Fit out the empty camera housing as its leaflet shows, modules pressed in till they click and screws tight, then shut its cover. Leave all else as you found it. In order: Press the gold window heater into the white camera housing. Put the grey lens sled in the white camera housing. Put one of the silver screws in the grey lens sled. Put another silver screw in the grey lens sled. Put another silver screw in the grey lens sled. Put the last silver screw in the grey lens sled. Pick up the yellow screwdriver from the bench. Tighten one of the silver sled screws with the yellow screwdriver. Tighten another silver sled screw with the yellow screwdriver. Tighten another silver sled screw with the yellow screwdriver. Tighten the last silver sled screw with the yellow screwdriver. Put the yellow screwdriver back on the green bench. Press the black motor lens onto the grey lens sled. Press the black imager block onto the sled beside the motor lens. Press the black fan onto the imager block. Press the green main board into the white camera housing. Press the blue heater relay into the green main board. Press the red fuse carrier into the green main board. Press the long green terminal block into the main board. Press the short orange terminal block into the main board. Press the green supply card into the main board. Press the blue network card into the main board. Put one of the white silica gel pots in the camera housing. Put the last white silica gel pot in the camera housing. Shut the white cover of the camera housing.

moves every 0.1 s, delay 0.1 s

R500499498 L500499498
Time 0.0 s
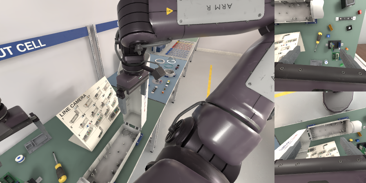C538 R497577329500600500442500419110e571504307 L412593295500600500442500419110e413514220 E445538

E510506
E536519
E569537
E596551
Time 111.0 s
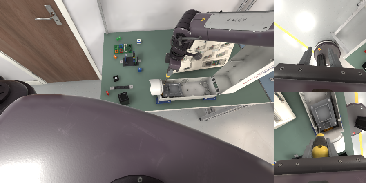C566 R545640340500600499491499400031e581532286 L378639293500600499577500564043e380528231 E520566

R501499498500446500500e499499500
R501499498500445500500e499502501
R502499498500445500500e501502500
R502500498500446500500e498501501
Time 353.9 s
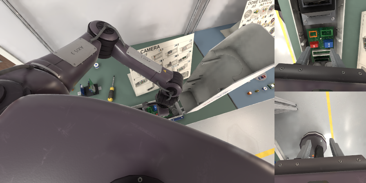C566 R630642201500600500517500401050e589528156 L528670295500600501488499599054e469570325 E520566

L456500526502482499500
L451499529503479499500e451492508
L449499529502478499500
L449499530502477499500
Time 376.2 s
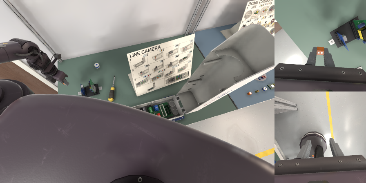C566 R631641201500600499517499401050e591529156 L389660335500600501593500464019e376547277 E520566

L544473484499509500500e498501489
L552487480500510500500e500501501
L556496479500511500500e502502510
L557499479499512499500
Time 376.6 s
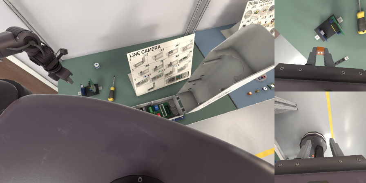C566 R631641201500600499517499401050e591529156 L408647329499600501588501453019e374546271 E520566

L557500479499512499500
L556500479500511500500
L556500479500511500500
L556500479500511499500
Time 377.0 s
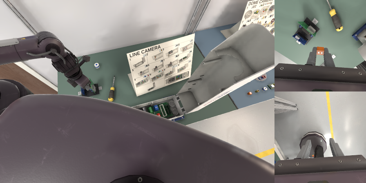C566 R631641201500600499517499401050e591529156 L433647319499600500578501438019e377548283 E520566

L555500479500511499500
L555499478500512500500e539511555
L556499479500512500500e547510557
L556499480500511500500e557510554
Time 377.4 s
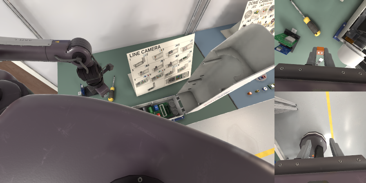C566 R631641201500600499517499401050e591529156 L458647310500600500566500425019e390553305 E520566

L556500478499511499500e568501549
L555500478499512499500e577490543
Re500498501 L555499479500512500500e582488533
L555499478500511500500e582488522
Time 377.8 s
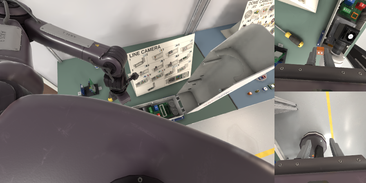C566 R631641200500600499517499401050e590529155 L484647301500600500552500415019e420553327 E520566

L555500478500511499500e579488510
L553503479500512499500
L548515481500510499500
L540529484500508499500
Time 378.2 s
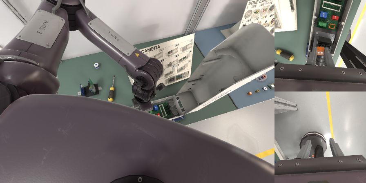C566 R630641200500600499517500401050e590528156 L508648291500600500536500407019e454550332 E520566

L528542489500506499500
L516549493e521536487
L507546496500501499500e511532489
L502537498e506524491
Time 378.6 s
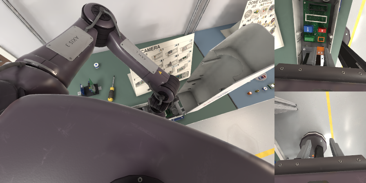C566 R630641201500600499517499401050e589528156 L522665286500600500528500404019e470563327 E520566

L499528500
L498520500
L499511500
L499503500
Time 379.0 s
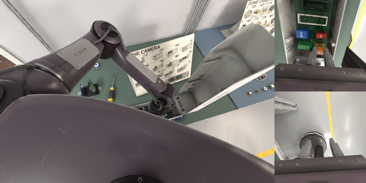C566 R630641200500600499517499401050e590528156 L523679286500600500527500404019e472571324 E520566

hold
hold
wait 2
L498499500
hold
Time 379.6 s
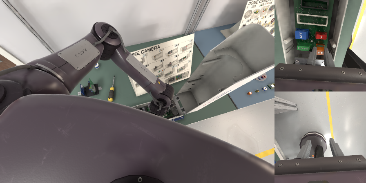C566 R630641201500600499517499401050e590528156 L523680286500600500527500404019e472571324 E520566

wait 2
L499500499
L499502499
L499504499
L499504499
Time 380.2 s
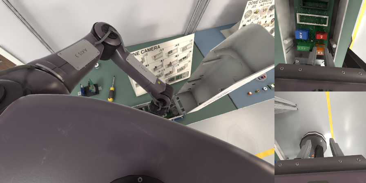C566 R630641201500600499517499401050e590528156 L523680286500600500528500404019e472572324 E520566

L499504500
L499505500
L498505499
L498505499
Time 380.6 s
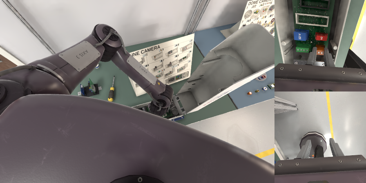C566 R630641201500600499517499401050e590528156 L523682286500600500528500404019e472573324 E520566

L499505499
L499505499500500501500
L499506499
hold
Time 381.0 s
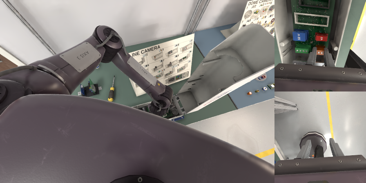C566 R630641201500600499517500401050e590528156 L523684286500600500527500404019e473574323 E520566

L499504499
L499502499
L499500499
hold
hold
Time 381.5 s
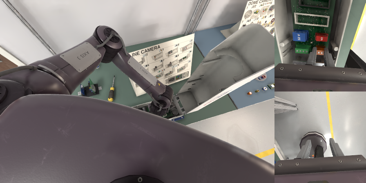C566 R630641201500600499517499401050e590528156 L523684286500600500527500404019e473573323 E520566

L499499499
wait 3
L499499499500500500510
L499499499500500500506
hold
hold
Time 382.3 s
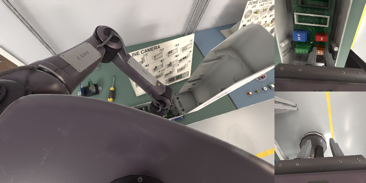C566 R630641200500600499517499401050e590528156 L523684286500600500527500404019e472573323 E520566

hold
L498492500
L498482500
L498470501
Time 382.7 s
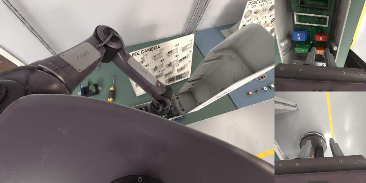C566 R630641200500600499517499401050e590528156 L523682286500600500527500404025e472573323 E520566

L497460501500498500500
L490452503500493500500
L482448507500488500500
L470457514500484500500
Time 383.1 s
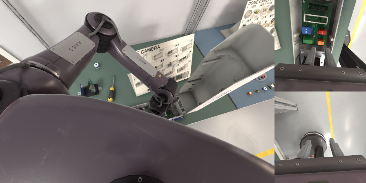C566 R630641201500600499517500401050e590528156 L521665287500600500532500405025e468564328 E520566

L457471521500480500500
L450485525500478500500
L446496526500478501497e438490500
L445500526500478501500e436490493
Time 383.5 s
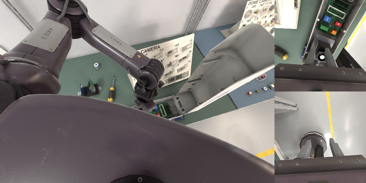C566 R630641201500600499517500401050e590528156 L505651296501600500558500418025e446556332 E520566

L446500526500477500497
L447500526500477500500
L446500527500477500500
L446500526500477500500
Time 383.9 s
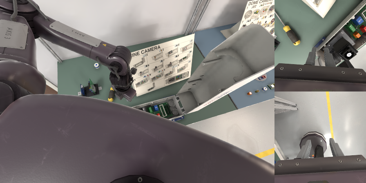C566 R630641200500600499517500401050e590528156 L481651308500600500582500443022e416552325 E520566

L445500526500477501500
L446500527500476501500
L447500527500476500500
L446500527500476500500
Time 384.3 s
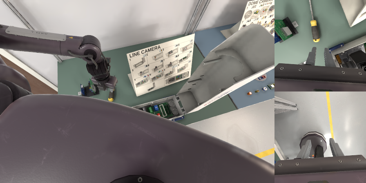C566 R631641200500600500517500401050e591528156 L458651320500600500597500477022e393550308 E520566

L446500527501476500500
L450500524501477500500
L455500522500479501500
L470505515500486501500
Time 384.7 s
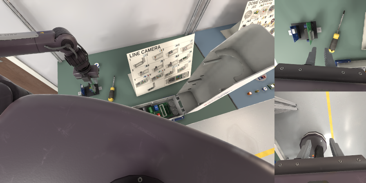C566 R631641201500600500517500401050e591528156 L435652332501600500599499514022e382549292 E520566

L486512507500494500500
L495510502500498500500
hold
hold
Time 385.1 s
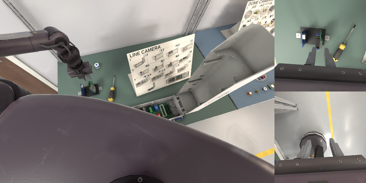C566 R631641201500600499517499401050e591528156 L426655337500600500596500527022e381549291 E520566

hold
hold
hold
L500500499
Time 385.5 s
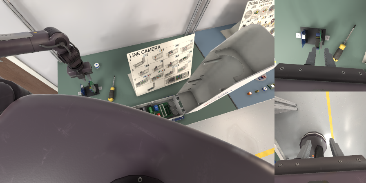C566 R631641201500600499517499401050e591528156 L426655337500600500596500527022e381549291 E520566

L501500499
hold
hold
hold
L498510499
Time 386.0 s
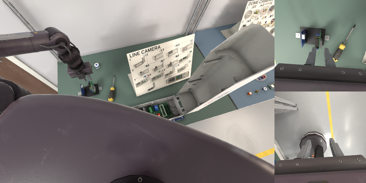C566 R631641201500600499517499401050e591528156 L426655337500600500596500527022e381549291 E520566

L498520500
L498523500
L498522500
L499519499e505502510
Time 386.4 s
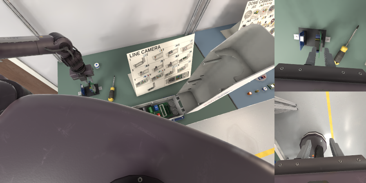C566 R631641201500600499517499401050e591528156 L426662337500600500596500527022e383551294 E520566

L499514498501500500478e505499509
L499507499e503499505
Le501501501
hold
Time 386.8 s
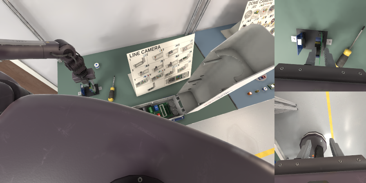C566 R631641200500600499517499401050e591528156 L426669337500600500596500527022e385551298 E520566

hold
hold
hold
hold
L500491499
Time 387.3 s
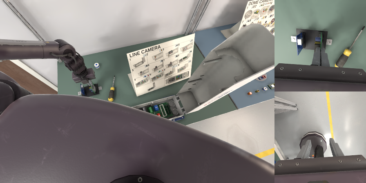C566 R631641200500600499517499401050e591528156 L426669337500600500596500527001e385551297 E520566

L500481499
L501471499
L503464498
L510456496
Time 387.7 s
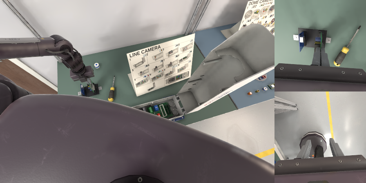C566 R631641200500600499517499401050e591528156 L426661336500600500596500527001e382550293 E520566

L519452492
L533461488
L545476484
L553488482
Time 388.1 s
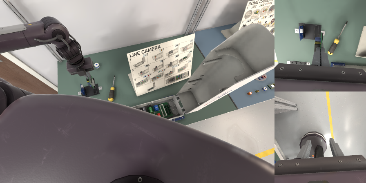C566 R631641201500600499517499401050e591528156 L435643334500600501596499527001e381548291 E520566

L555496481e528495543
L555500480e535494545
L555499480
L554499480
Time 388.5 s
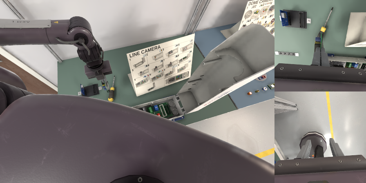C566 R631641201500600499517499401050e591528156 L459640325500600500596500527001e392546308 E520566

L554499480
L555499479e560494535
L555499480e565490530
L554499482e564494522
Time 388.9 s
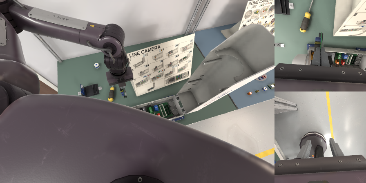C566 R631641200500600499517499401050e590528156 L484640316500600500596500527001e416545325 E520566

L554499480e566491515
L554499480e566493508
L554499481e562501502
L553499480e559507496
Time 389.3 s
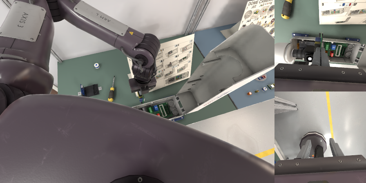C566 R630642200500600499517499401050e590528156 L508640308500600500596500527001e445542332 E520566

L552501481e557508491
L547514483e551513489
L539528486e544518486
L526537490
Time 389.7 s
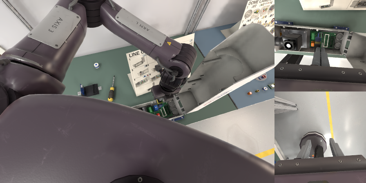C566 R630641200500600499517499401050e589528156 L531643300500600500596500527001e470546329 E520566

L514537495
L504530498e510524493
L499521499e503519496
L497511500
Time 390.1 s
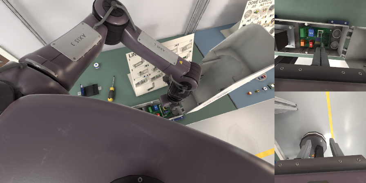C566 R630641201500600499517499401050e589528156 L540658297500600500596500527001e479556325 E520566

hold
hold
hold
hold
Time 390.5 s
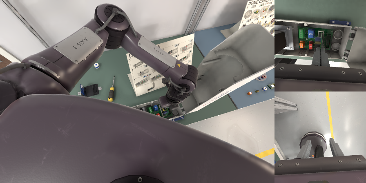C566 R630641200500600499517499401050e590528156 L540661297500600500596500527001e480559324 E520566

hold
L497498500
hold
hold
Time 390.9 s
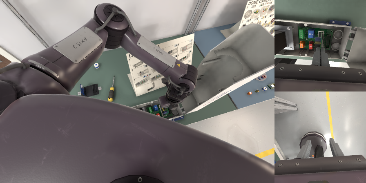C566 R630641200500600499517499401050e589528156 L539661297500600500596500527001e479558324 E520566

hold
L499501499
L499503499
L499503499
L499503500
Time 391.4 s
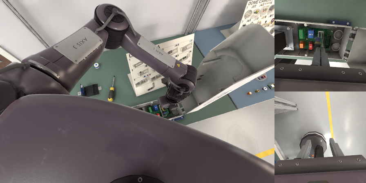C566 R630641200500600499517499401050e589528156 L539662297500600500596500527001e479559324 E520566

L498504500
L498504499
hold
hold
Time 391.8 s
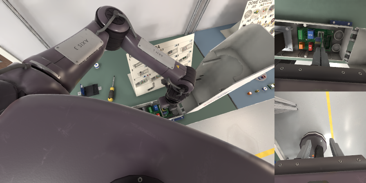C566 R630641200500600499517499401050e590528156 L539664297500600500596500527001e480560324 E520566

hold
L499502499
L499504499
L499505499
L499506499
